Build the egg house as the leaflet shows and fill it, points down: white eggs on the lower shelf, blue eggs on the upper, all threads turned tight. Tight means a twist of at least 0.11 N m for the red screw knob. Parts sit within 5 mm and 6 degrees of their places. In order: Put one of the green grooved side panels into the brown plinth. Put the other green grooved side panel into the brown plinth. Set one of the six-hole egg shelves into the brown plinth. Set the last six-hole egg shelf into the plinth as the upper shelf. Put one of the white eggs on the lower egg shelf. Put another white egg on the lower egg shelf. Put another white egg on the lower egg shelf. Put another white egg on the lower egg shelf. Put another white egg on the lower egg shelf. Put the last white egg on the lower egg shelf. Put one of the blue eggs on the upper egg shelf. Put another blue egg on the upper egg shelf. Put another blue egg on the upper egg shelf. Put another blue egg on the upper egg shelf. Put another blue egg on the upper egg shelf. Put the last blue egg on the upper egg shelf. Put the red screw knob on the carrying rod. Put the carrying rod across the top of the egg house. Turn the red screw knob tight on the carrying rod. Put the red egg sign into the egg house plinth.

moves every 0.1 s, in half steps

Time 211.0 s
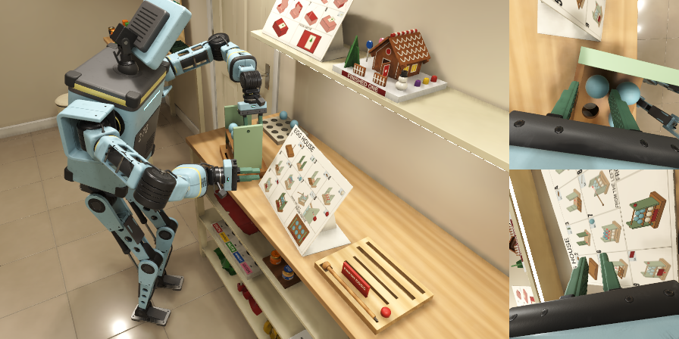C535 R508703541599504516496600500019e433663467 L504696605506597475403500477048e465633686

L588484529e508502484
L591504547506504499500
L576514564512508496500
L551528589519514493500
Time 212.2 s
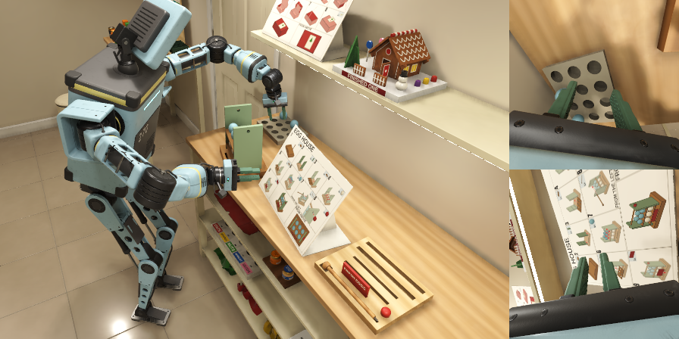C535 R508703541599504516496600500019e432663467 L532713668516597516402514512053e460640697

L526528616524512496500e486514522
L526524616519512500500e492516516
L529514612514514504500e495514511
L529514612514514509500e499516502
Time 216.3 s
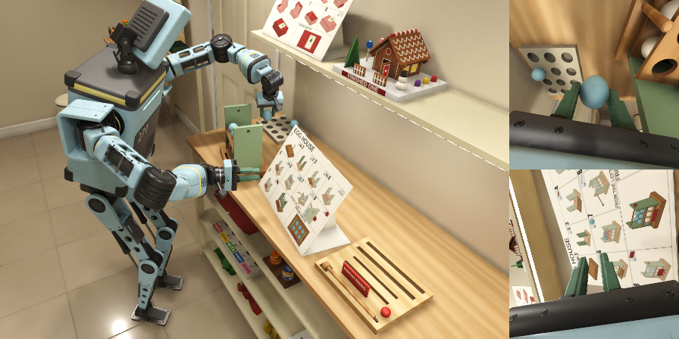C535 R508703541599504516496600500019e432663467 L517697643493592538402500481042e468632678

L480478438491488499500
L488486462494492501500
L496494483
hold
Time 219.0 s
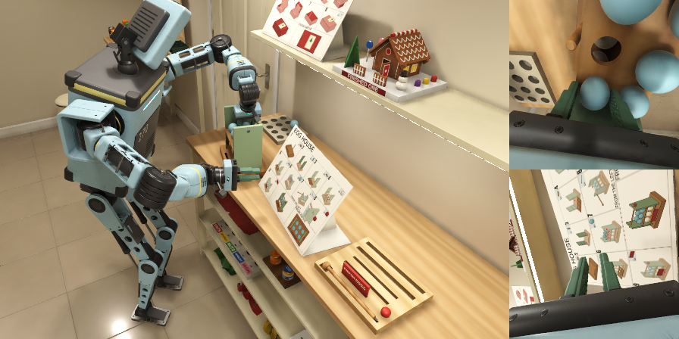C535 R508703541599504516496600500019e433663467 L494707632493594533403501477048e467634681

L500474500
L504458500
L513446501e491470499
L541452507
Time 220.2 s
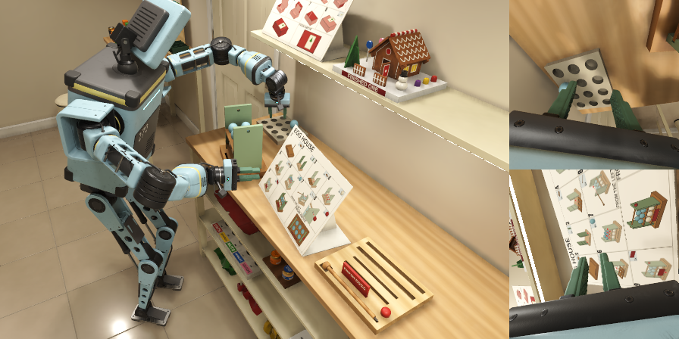C535 R508703541599504516496600500019e432663467 L532707659509594532401504516053e467637684

L567546592504546498500e494532529
L568538595504546498500e494532525
L568536595503546499500e497534517
L565538593503548502500e500536507
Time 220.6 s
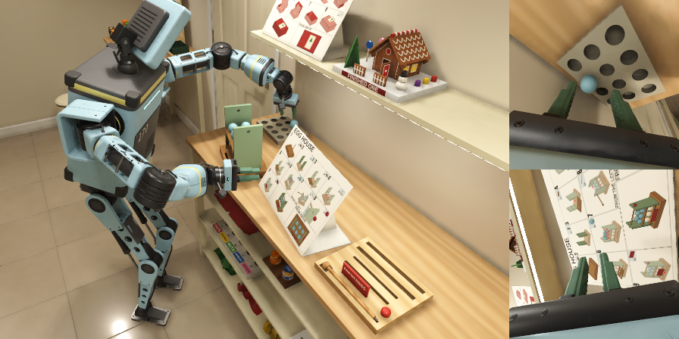C535 R508703541599504516496600500019e432663467 L547716680519594529413503548053e466645689

L561538590503546502500
L546538569503536502500
L526544538502520501500
L510536511501508498500
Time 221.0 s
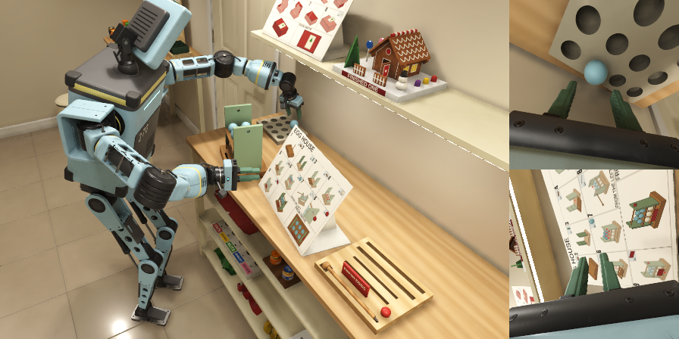C535 R508703541599504516496600500019e432663467 L554725692522594525425500566053e468654686

L502518504
hold
hold
hold
L500512500
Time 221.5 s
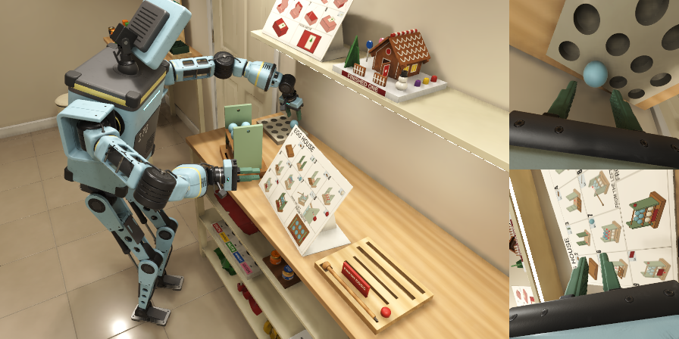C535 R508703541599504516496600500019e432663467 L554726692523594526425501566053e467655686

L500524500499502502500
L501538498
L503544499
L503538499
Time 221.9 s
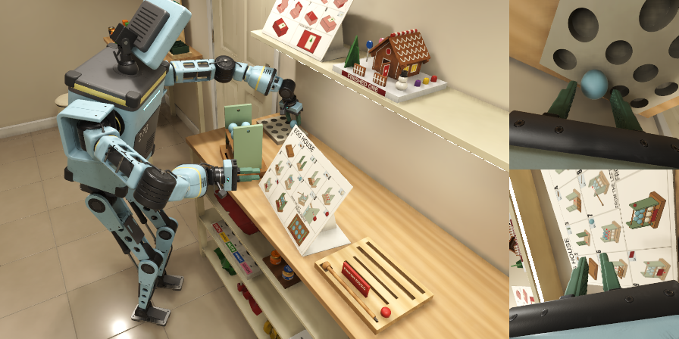C535 R508703541599504516496600500019e432663467 L555733692523594525426500567053e468660684

L502526501500500500486
L500512500
hold
hold
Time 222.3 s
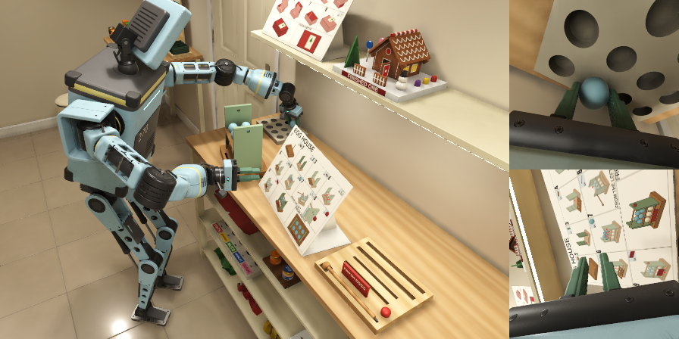C535 R508703541599504516496600500019e433663467 L555737692523594525426500567042e469662683

L500498500
L500482500
L500460500
L498432499e498452515
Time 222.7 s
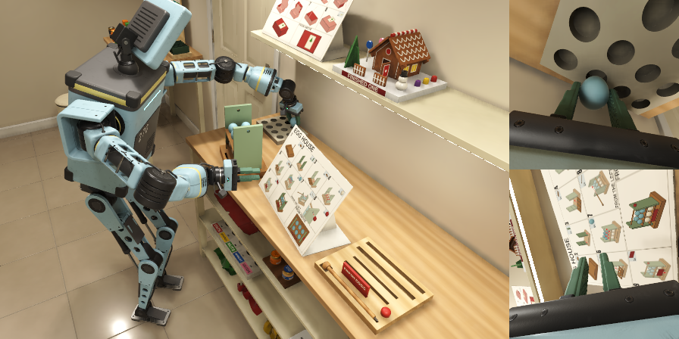C535 R508703541599504516496600500019e433663467 L555731692523594525426500567042e468660684

L494416491502498501500e494444517
L476426459502496501500e491446522
L456452423502496501500e489452521
L446462405503494502500e492456509
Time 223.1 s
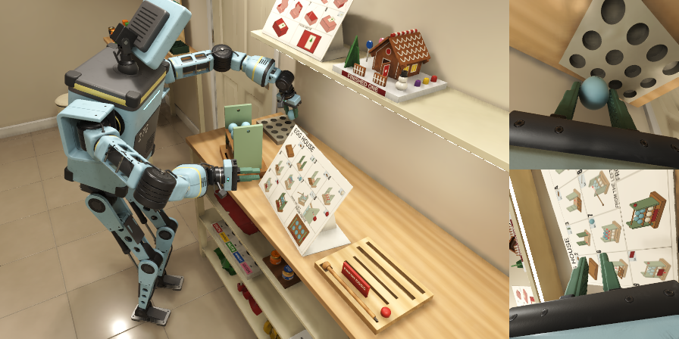C535 R508703541599504516496600500019e432663467 L549716681522594527424499565042e466647689

L442466397502494504500e498464496
L441466395501494503500e499464490
L440462396502492501500
L439464398501492503500
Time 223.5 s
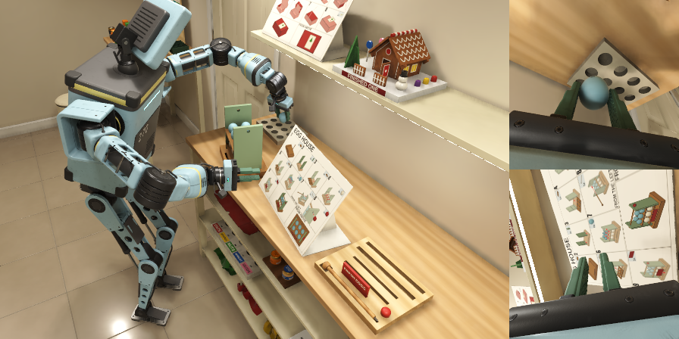C535 R508703541599504516496600500019e433663467 L536709658520593530421497561042e466639687

L440462396499492502500
L440460396497492501500e509470463
L442460397498492499500e509466456
L445460404498492499500e508470453
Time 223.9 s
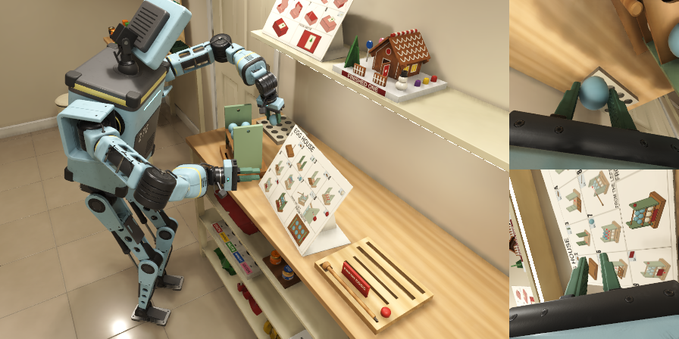C535 R508703541599504516496600500019e433663467 L524699635519594530417499556042e467633680

L452464415496492500500e508478458
L467476439496494500500e504480467
L480488464500496500500e503488476
L492490483500498500500e502498489
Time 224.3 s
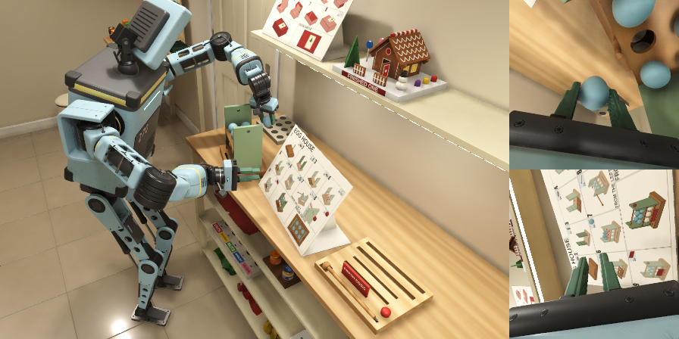C535 R508703541599504516496600500019e433663467 L518695624518594530415500553042e469628672

L496498495e501502498
hold
hold
L486500496
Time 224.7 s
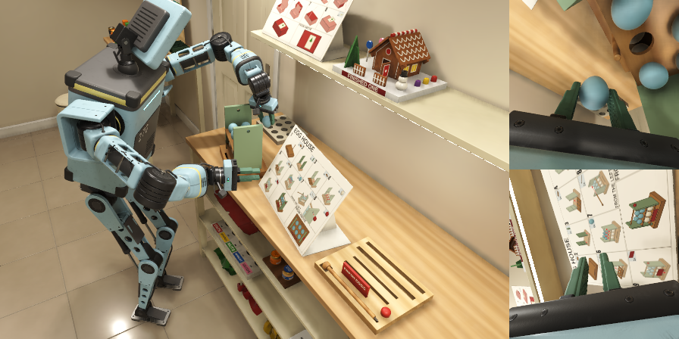C535 R508703541599504516496600500019e432663467 L517695623518594529415500553042e469629672

L468504491
L442508487
L425512484500498500500
L430522484e499496497
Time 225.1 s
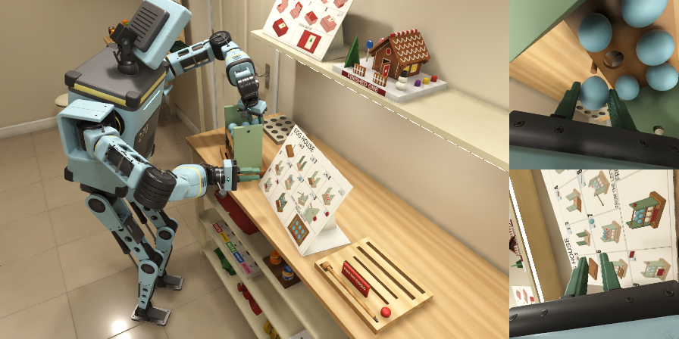C535 R508703541599504516496600500019e432663467 L504697620519594529415500552042e468628674

L445534487
L465540492
L485538498
L496532500
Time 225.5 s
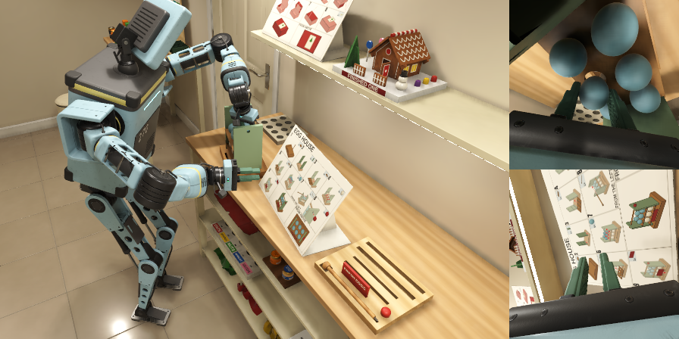C535 R508703541599504516496600500019e433663467 L498705618518594530415500552042e469630673

L498524499
L500514500
hold
hold
hold
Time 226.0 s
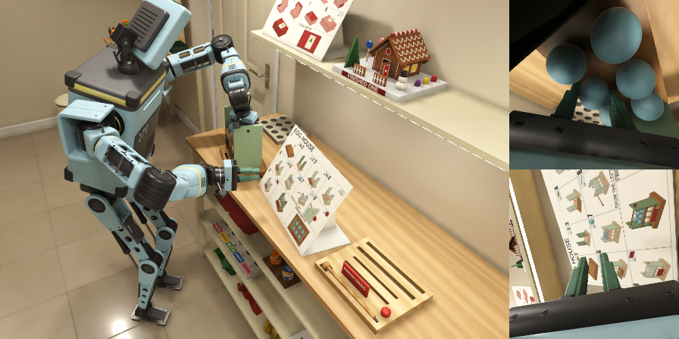C535 R508703541599504516496600500019e432663467 L498707618518594530415500552042e470632673

L499504502502500501510
L499504502502500501506
L502498501
L500482500
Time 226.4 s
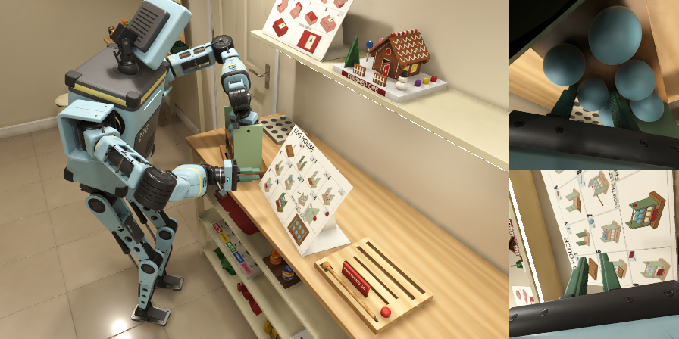C535 R508703541599504516496600500019e433663467 L498707618518594530415500552048e470632673

L500466500
L500446500e489470507
L498430499e484458507
L492412497494498501500
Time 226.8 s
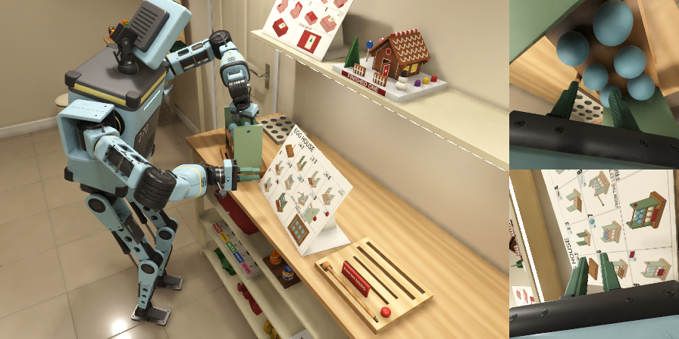C535 R508703541599504516496600500019e432663467 L498696618518594530415500552048e467626674

L480406494486496503500
L458408488470490507500
L439420481455486512494e466484569
L433428479450486511500e464494572
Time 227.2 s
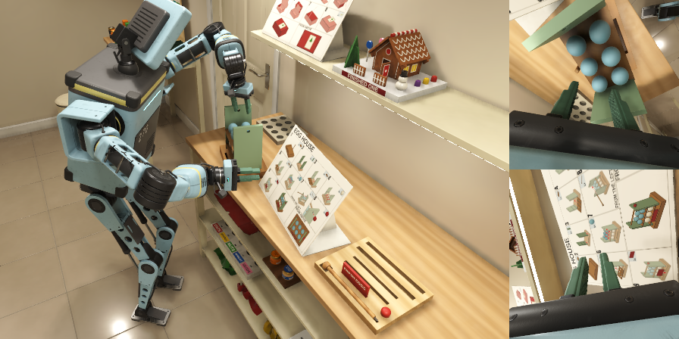C535 R508703541599504516496600500019e432663467 L489676615513599510411507546048e461620684

L439436481456486510500e468500562
L455454486467490508500e476504546
Re500500500 L473474490480494506500e485504528
L489490495490496505500e491502514
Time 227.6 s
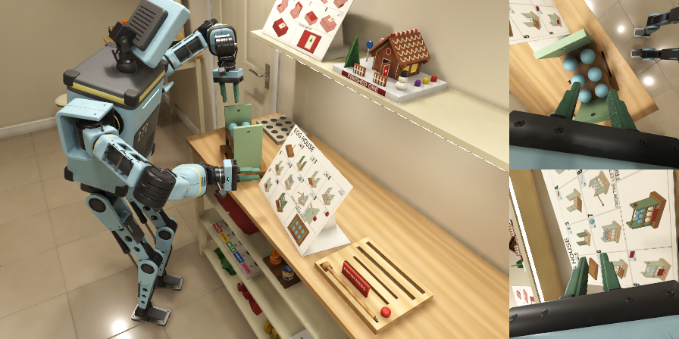C535 R508703541599504516496600500019e432663468 L480666612509599486408513536042e455620694

hold
L500500500500500500500
hold
hold
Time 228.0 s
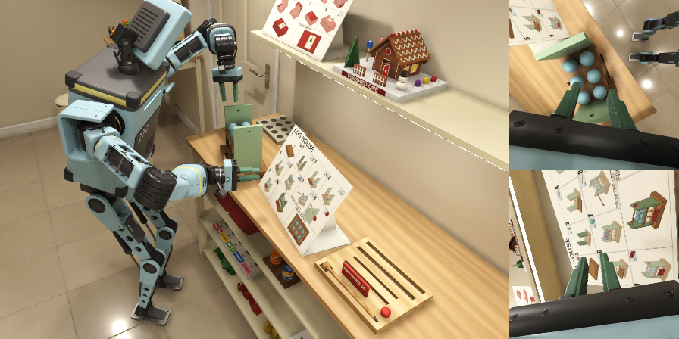C535 R508703541599504516496600500019e433663467 L479665612508598484407513535042e455620694

B500499500
B501497501
B503494502
B504491503
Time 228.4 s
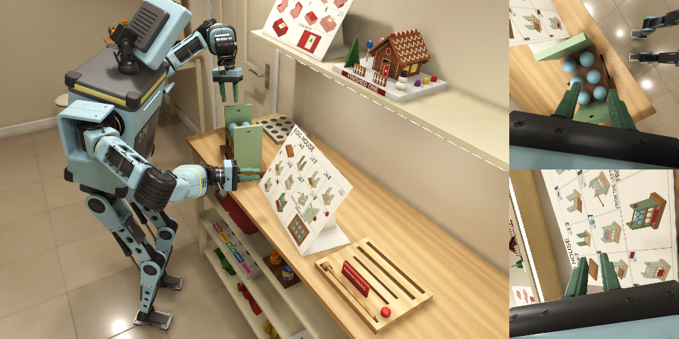C535 R508703540599504516496600500019e433663466 L479665611508598484407513535042e455620693

B505489503
B505487504
B506485504
B508482505
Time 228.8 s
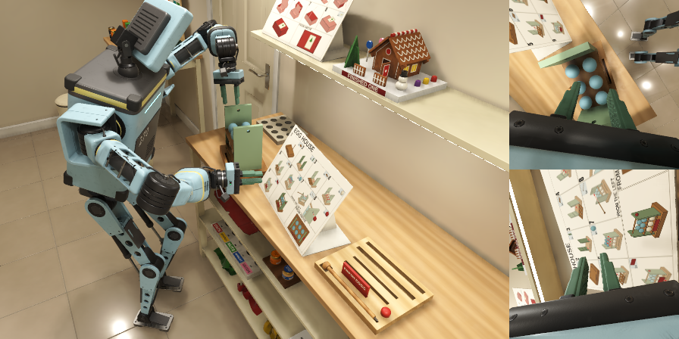C535 R510703536598504517496600500019e436663461 L480665606508598484407513534042e455620688

B509480506
L502500497 B509478507
B510476507
B511474507
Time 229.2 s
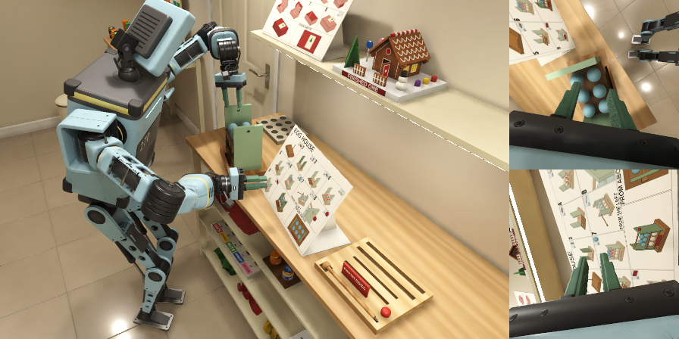C535 R514703528598504519496600500019e441663452 L483665598508598484406513532042e456620679

B512473508
B513471509
B514469509
B514468509
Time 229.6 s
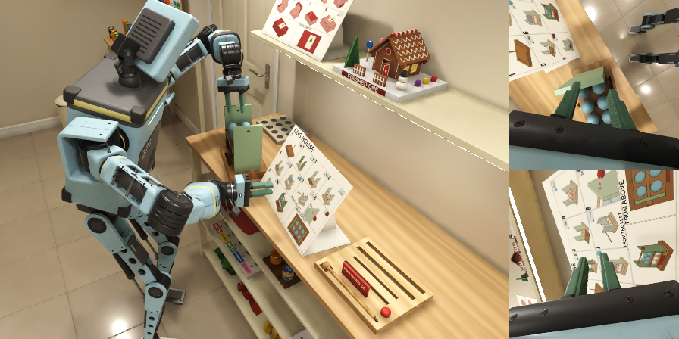C535 R519703518598504521496600500019e449663440 L486665587508598484405513529042e457620668

B514467510
B515465511
B516464511
B516463511
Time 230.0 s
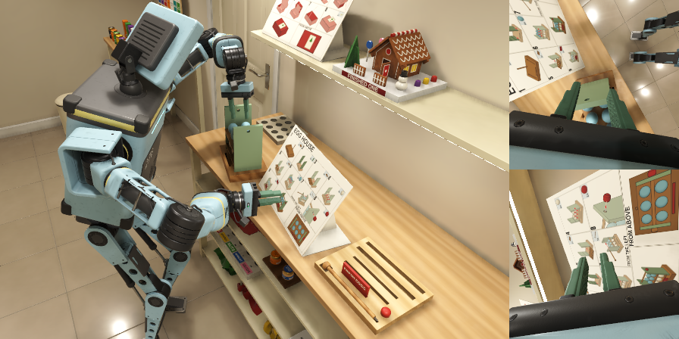C535 R526703507597504525496600500019e458663427 L490665575509598484404513526042e459620655

B516463511
B517462511
B517461511
B517461512
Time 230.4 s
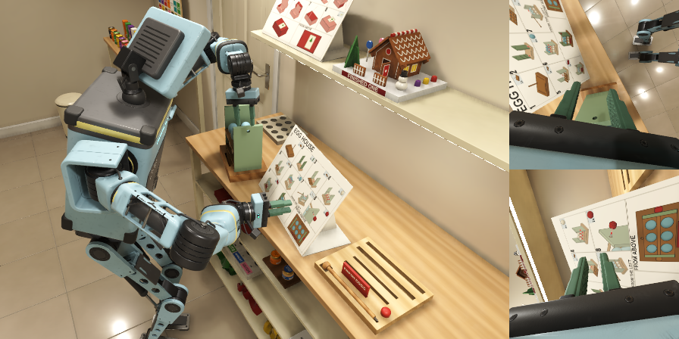C535 R533703494596504528496600500019e468663412 L496665561510598485404513523042e462620640

B517461512
B517461512
B517461511
B517461511
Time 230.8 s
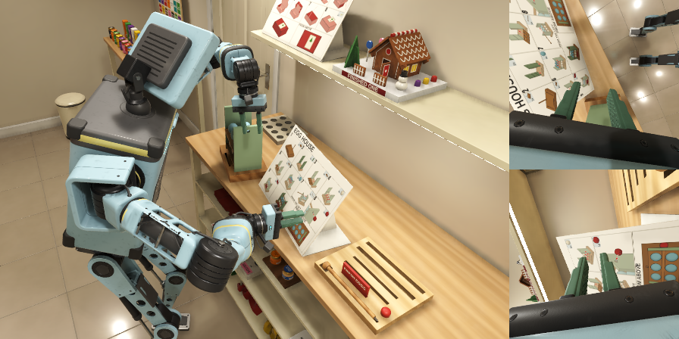C535 R541703484595504531496600500019e480663397 L501665549510598485403513520042e465620625

B517461511
B517462512
B516463512
B516463511
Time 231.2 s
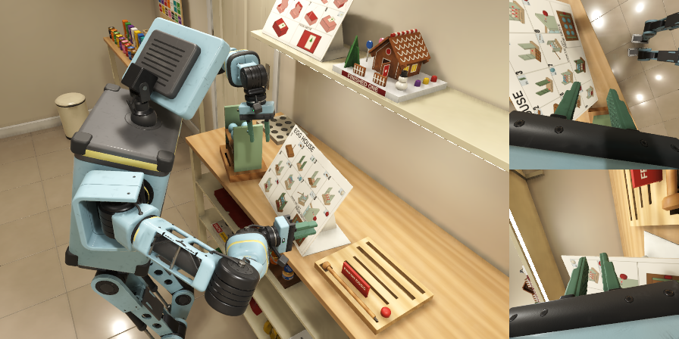C535 R551703470594504535496600499019e491663383 L508665534511598486402513516042e468620610

B516464510
B515465510
B514467510
L499500501 B514468509
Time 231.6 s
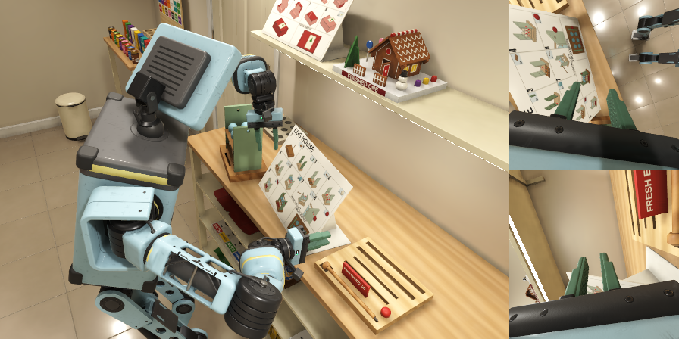C535 R559703459593504538496600499019e502663371 L515665522511598486402513513042e472620597

B513470509
B512472509
B512473508
B511475507
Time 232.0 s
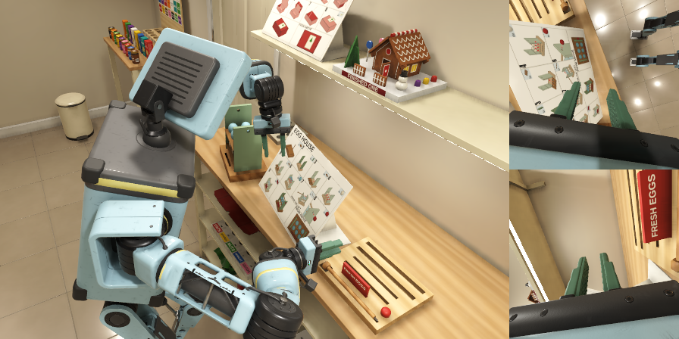C535 R566703451591504540496600499019e512663361 L520665512511598486401513510042e476620586

B510477507
B509479507
B508480506
B507483505
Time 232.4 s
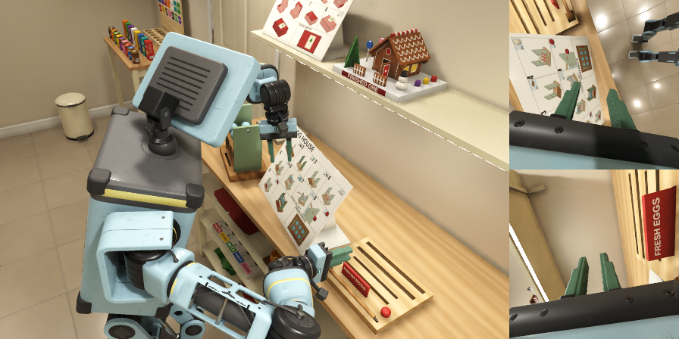C535 R571703445591504542496600499019e519663353 L524665505512598486401513508042e478620578

B507485504
B506488503
B504490503
B503492502
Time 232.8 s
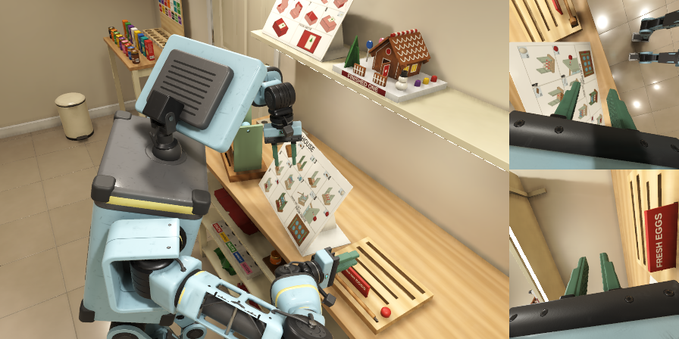C535 R575703441590504543496600499019e523663349 L527665501512598487401513507042e480620573

B502494502
hold
hold
hold
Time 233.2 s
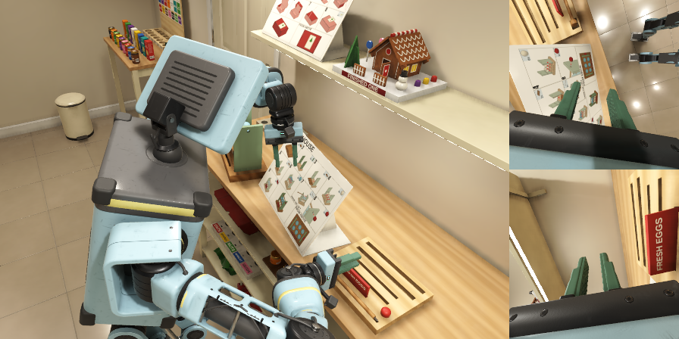C535 R575703440590504543496600499019e525663348 L527665499512598487401513507042e480620572

hold
hold
hold
E494500
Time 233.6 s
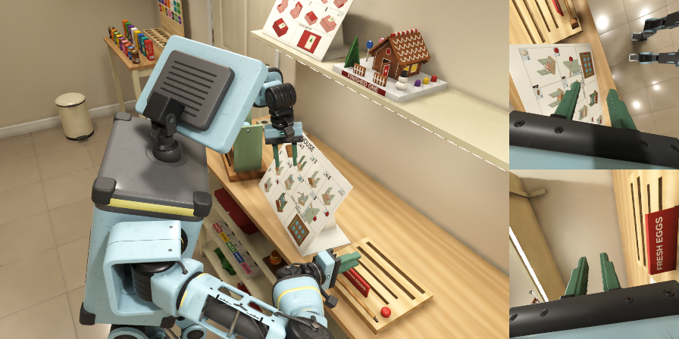C535 R575703440590504543496600499019e524663348 L527665499512598487401513507042e480620572

E471500
E439500
E406500
E386500
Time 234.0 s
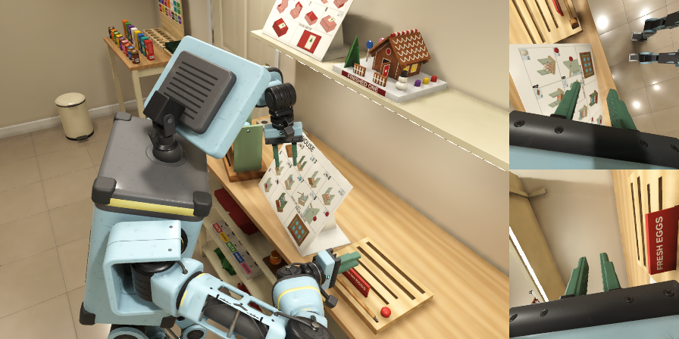C535 R575703440590504543496600499019e524663348 L527665500512598487401513507042e480620572

E384500
E401499
E433499
hold
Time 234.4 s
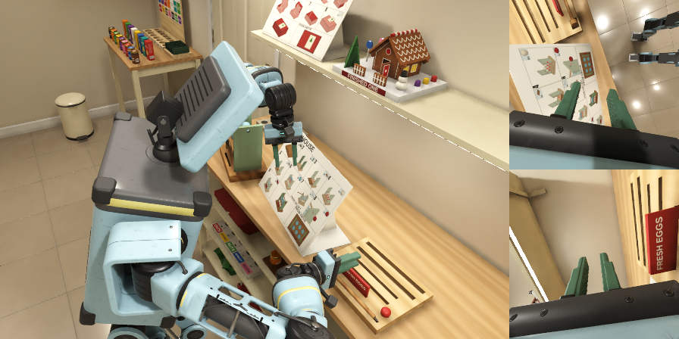C535 R575703440590504543496600499019e524663348 L527665500512598487401513507042e480620572

hold
hold
hold
hold
hold
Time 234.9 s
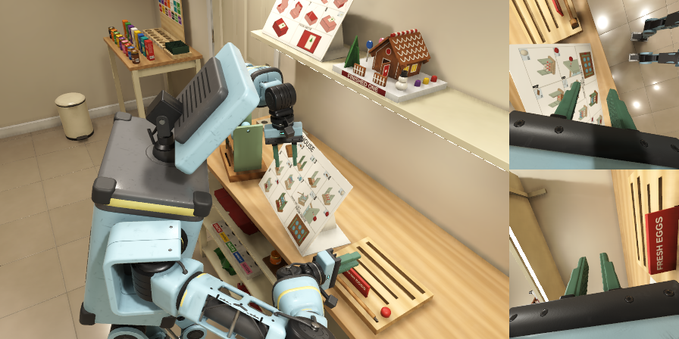C535 R575703440590504543496600499019e524663348 L527665500512598487401513507042e480620572

R509510493492502513522 L505510493500496500500
R518522484484504526500 L514524484502492502500
R526532475476506537500 L527546470503486505500
R531540470473508547500e505434505 L537566457503482505500
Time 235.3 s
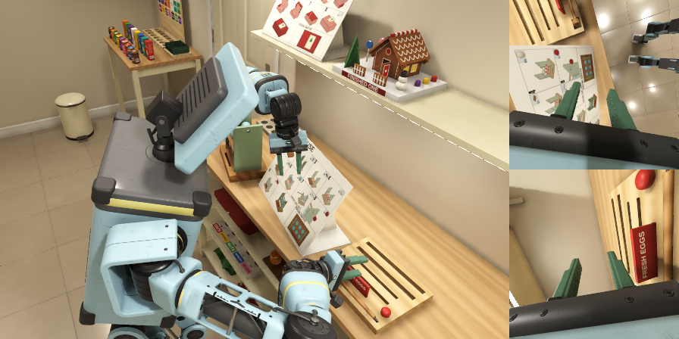C535 R580708436588529538474596486041e524658347 L531673495511599489401511499042e485621568

R531536470472506551500 L544576450503478505500
R526530471472504553500 L544576450501476506500e557516440
R520524473475502549500 L541572451501478504500e551518443
R516516476479502545500 L537566455503480505500e547522444
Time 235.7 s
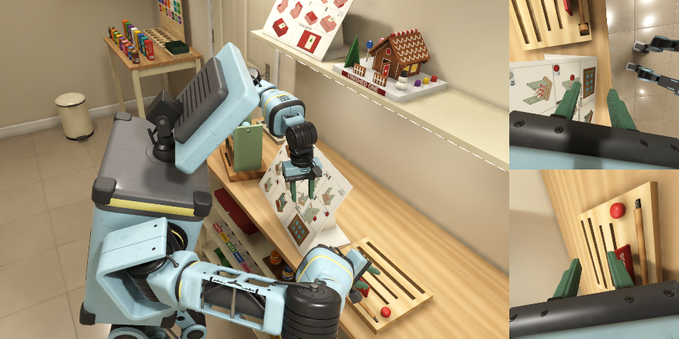C535 R585715430571565526442575468041e526641351 L541689484508599493402506482042e498624556

R513516478482502544500e504452531 L534564459503480505500e542524446
R517512478482500542500e505478523 L536560459502480502500e536524447
R517516478482498542500e509502520 L534562459501480504500e536530445
R519516479483496544500e514526518 L537564457501480504500e535536440
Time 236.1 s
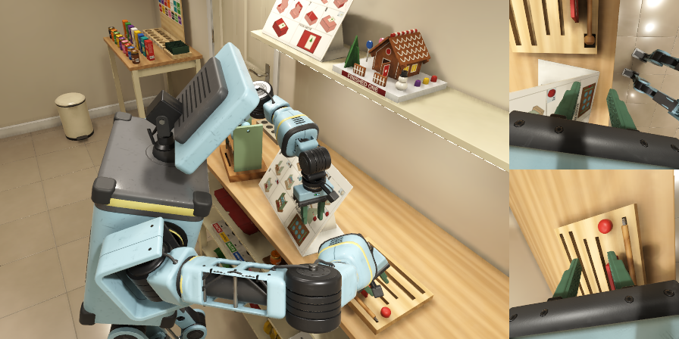C535 R590718425547587515423549459041e527635357 L549703475505600496405503468042e507630543

R522518475483494550500e521548525 L539568453503480505500e534542432
R522516477483492550500e524546544 L539568453503480505500e530542430
R517522478485492546500e526540558 L537568457503480505500e526546433
R521512481488494541500 L534558462502482502500e519542438
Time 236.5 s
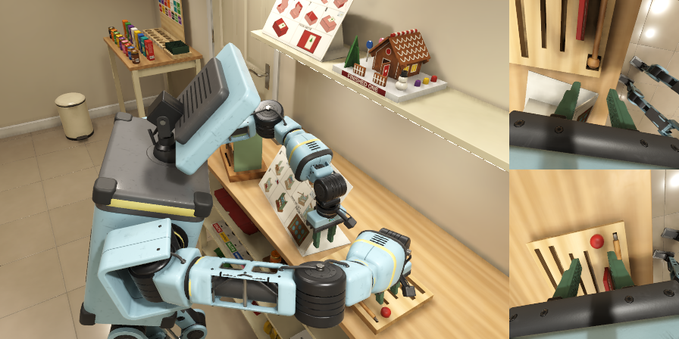C535 R595721420513599504414513451041e532644366 L557718465501600499411501453042e514640528

R514520486489496531500 L524556471502486502500
R509530491493496519500 L515552482500492500500
R505530495497498510500 L505540493500496500500
R502514498 L502516498
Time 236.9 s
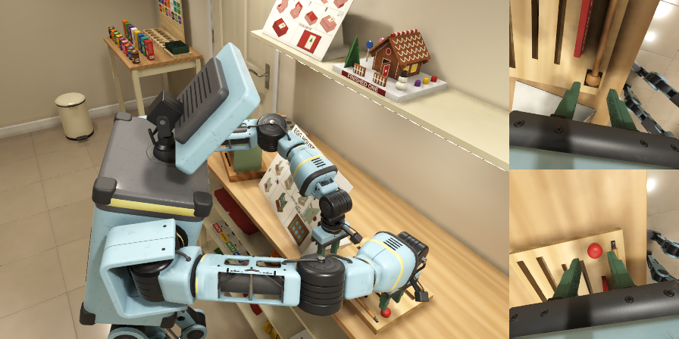C535 R597727419499600500414499448041e534652377 L560728462500600500414500448042e516648521

hold
hold
hold
L500500500
R500502498
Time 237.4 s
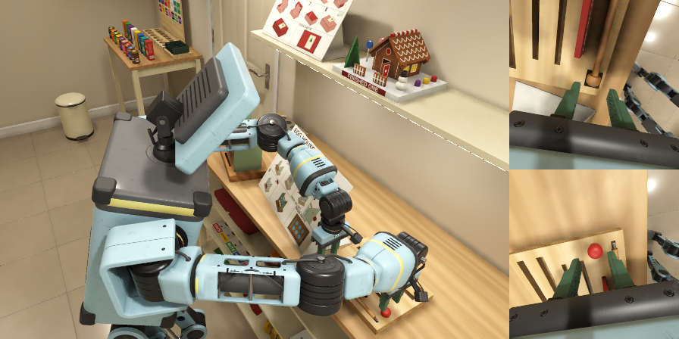C535 R597727419500600500414500448041e534652377 L560728462500600500414500448042e516648520

R500510498
R500524500
R500538500
R500542500500502500500
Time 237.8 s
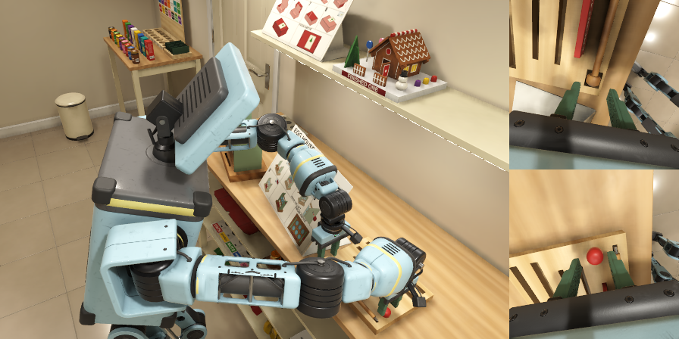C535 R596733419500600500414500449041e534655378 L560727462500600500414500448042e516648520

R500534500
R498522498
R498512498
R500504500498500498460 L500502500
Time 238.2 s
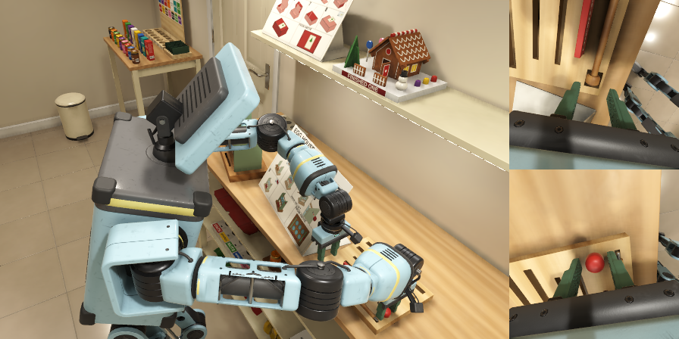C535 R596737419500600500414500449041e534658379 L560727462500600500414500448042e516648520

R500502500498500500460 L500514500
R500500500500500500500 L500526502500502502500
R500500500 L502536502500504502500
L502542502
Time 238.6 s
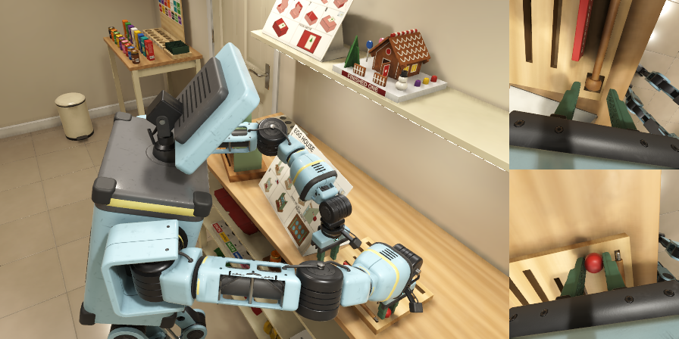C535 R596737418500600500414500449027e534658378 L560734462499600500413499450042e516652520

L500536502502502500500
R500496500 L500524500e499508490
R500482500 L500512500500502500500
R500462500 L500504500500500500460
